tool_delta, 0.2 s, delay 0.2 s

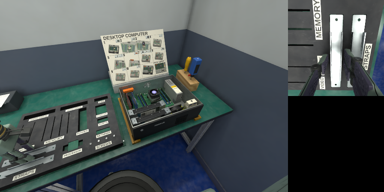R -478 492 173, 0 100 0, 37 0 -93, 36. Base. Camera 513, 0 69 72, 100 0 0

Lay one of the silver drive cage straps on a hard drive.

R500500500500500500474 B500500500
